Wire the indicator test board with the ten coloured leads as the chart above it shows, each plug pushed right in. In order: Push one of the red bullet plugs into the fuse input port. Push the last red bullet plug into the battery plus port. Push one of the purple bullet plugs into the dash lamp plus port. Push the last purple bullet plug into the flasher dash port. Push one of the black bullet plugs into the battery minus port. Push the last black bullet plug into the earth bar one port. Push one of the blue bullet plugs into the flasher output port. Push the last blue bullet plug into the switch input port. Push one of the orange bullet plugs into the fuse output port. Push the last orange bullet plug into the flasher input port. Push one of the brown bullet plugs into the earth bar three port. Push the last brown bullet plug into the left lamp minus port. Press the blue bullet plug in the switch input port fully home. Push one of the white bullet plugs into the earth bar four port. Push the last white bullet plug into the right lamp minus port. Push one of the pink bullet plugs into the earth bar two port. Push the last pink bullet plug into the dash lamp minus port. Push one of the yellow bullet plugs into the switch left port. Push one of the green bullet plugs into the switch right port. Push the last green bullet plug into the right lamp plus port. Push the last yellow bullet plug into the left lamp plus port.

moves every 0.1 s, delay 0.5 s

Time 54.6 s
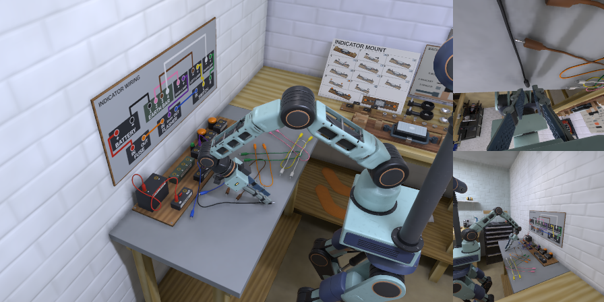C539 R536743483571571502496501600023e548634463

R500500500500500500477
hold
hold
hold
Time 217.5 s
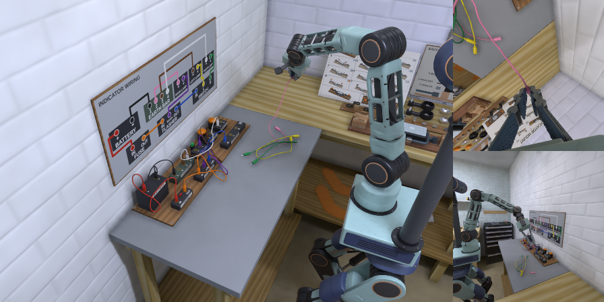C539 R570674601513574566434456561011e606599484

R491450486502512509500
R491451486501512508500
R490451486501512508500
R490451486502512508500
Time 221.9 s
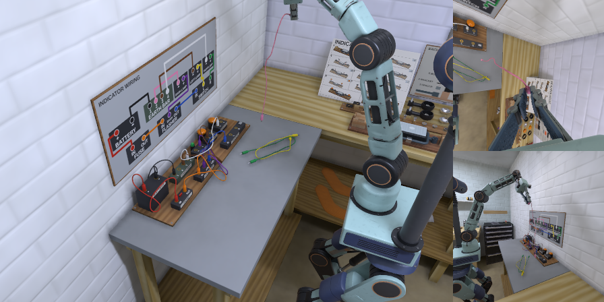C539 R560610583520576562502437577011e598601485

hold
hold
hold
hold
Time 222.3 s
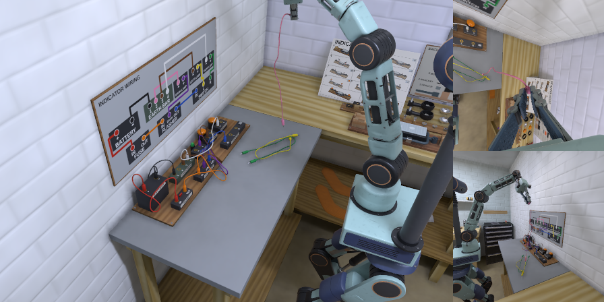C539 R559610583520576562502437577011e598601485

hold
hold
hold
hold
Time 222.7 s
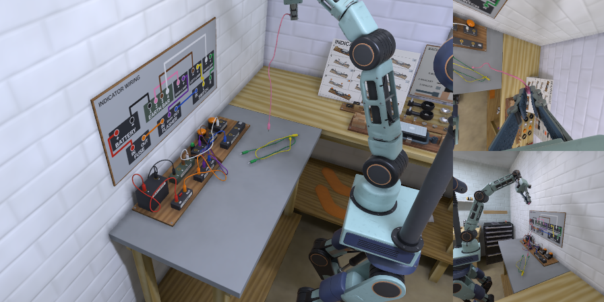C539 R559610583520576562502437577011e598601485

hold
hold
hold
hold
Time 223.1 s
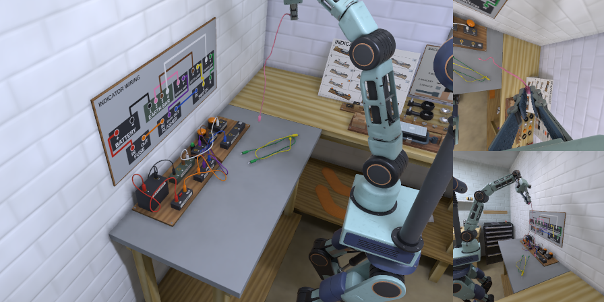C539 R560610583520576562502437577011e598601485

hold
hold
hold
hold
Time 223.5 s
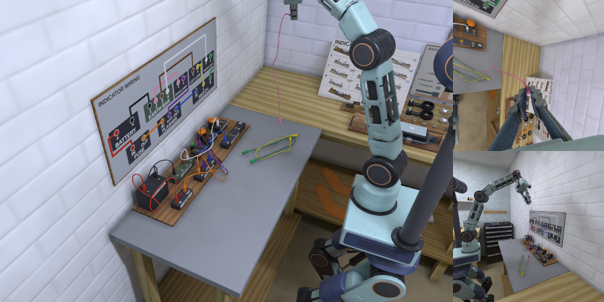C539 R559610583520576562502437577011e598601485

hold
hold
hold
hold
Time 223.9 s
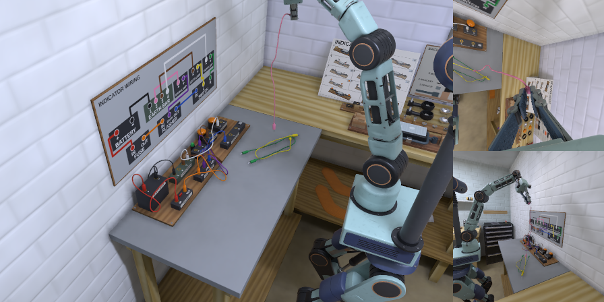C539 R559610583520576562502437577011e598601485

hold
hold
hold
hold
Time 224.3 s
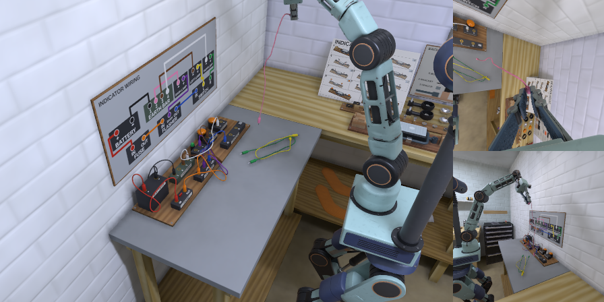C539 R559610583520576562502437577011e598601485

hold
hold
hold
hold
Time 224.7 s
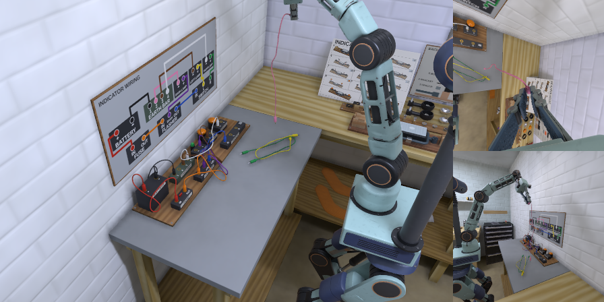C539 R559610583520576562502437577011e598601485

hold
hold
hold
hold
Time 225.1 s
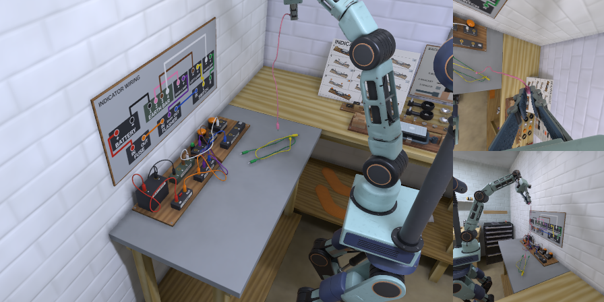C539 R559610583520576562502437577011e598601485

R497500494
R493501486
R487503474
R482505463
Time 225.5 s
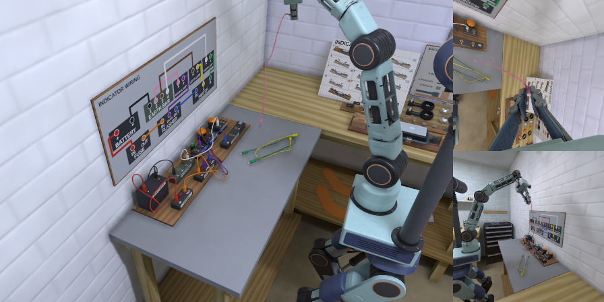C539 R559610583520576562502437577011e598601485

R479507456
R477509452
R476510451
R475510450499501500500
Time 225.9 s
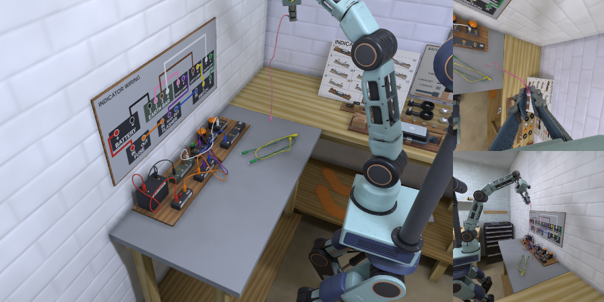C539 R556610577520576562502436577011e600600482

R476510451
R476509452
R476510451
R476511452
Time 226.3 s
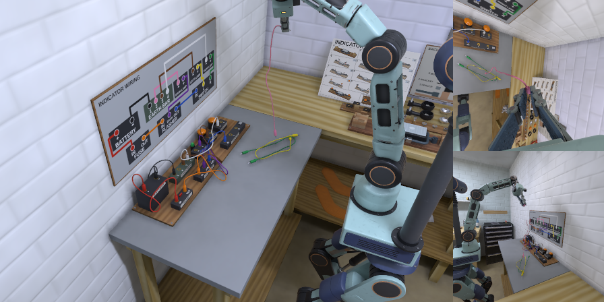C539 R547614557519575563502436577011e603597473

R475513452
R475516454
R474520455
R475523457
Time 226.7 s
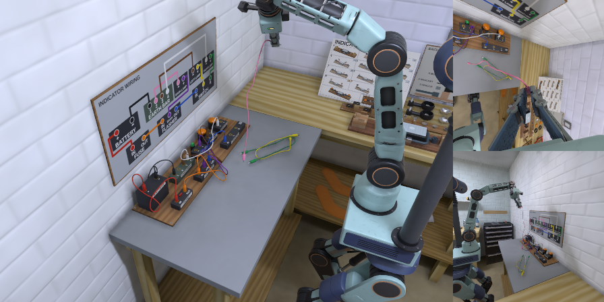C539 R535619532520576562502436577011e601597469

R475526459498500502500
R476529461497500506500
R475532464496500510500
R474534469495501512500
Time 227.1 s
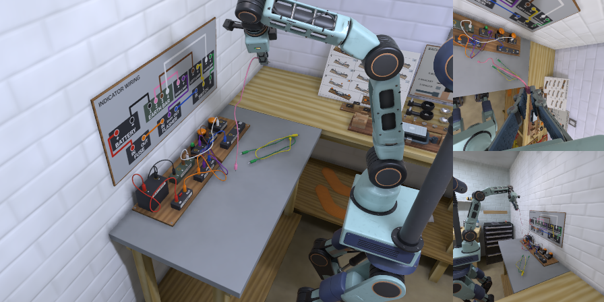C539 R525626512520576562502436577011e596599466

R470538478495501513500
R468541488495500513500
R467542500494500514500
R468542510494500514500
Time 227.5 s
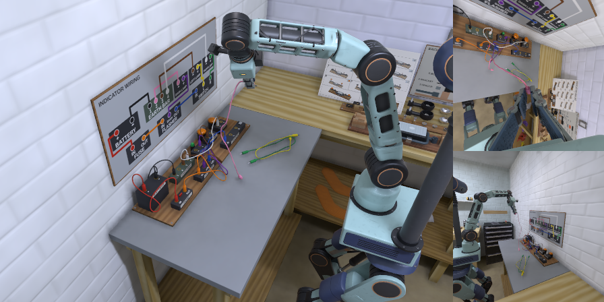C539 R516637497514579560507439579011e591600463

R468541517495500514500
R468541519495500514500
R468541520495500514500
R468541521495501514500
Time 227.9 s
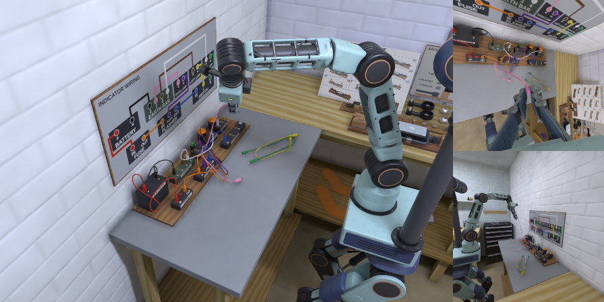C539 R502655491499584554519447583011e590601463

R468541521495501514500
R469540520495500514500
R469541521496500514500
R468542522496500514500
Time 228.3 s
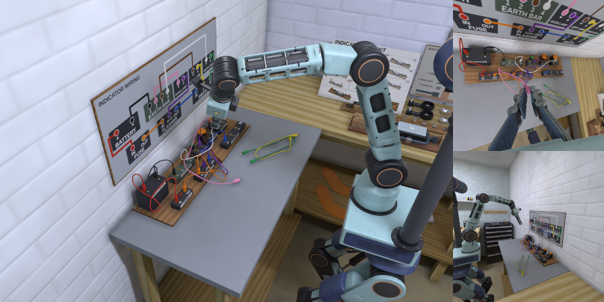C539 R487675499481587546530461587011e587602466

R469542521496500514500
R471544520496500514500e479514514
R474546518496500514500
R477549515495500514500
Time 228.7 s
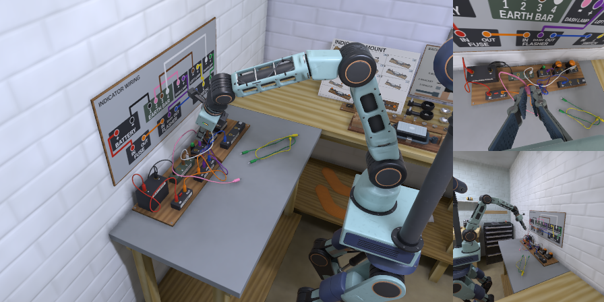C539 R473693506465585540538474589011e581605470

R484545511496500514500
R491538508497500513500
R496525504498500508500
R498514503
